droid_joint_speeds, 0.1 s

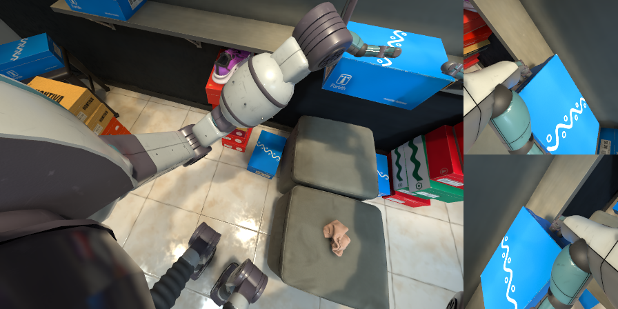R joints 73 32 -17 98 70 -72 84, 854 -140 892, 3 96 -27, 80 -18 -56, 119, tips 22 -44 130, 30 160 131, 6 161 131. L joints 65 14 -24 122 10 -87 129, 804 25 897, 62 -73 -28, -52 -66 55, 119, tips 21 44 130, 30 -160 131, 6 -161 131. Torso joints 282. Base. Head 37 65. Camera 225 36 1208, 33 26 -91, 61 -79 0

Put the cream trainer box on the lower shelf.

[0.33, -0.24, -0.15, -0.57, -0.07, 0.05, -0.23, 0.00, 0.000, 0.000, 0.000, -0.009, -0.003, -0.005, 0.000, 0.000, 0.000, 0.21, 0.05, 0.07, -0.46, 0.19, 0.26, -0.14, 0.00, 0.000, 0.000, 0.000, 0.000, 0.000, 0.000, 0.000, 0.000, 0.000, -0.002, 0.000, 0.000, 0.00, 0.00, 0.00]
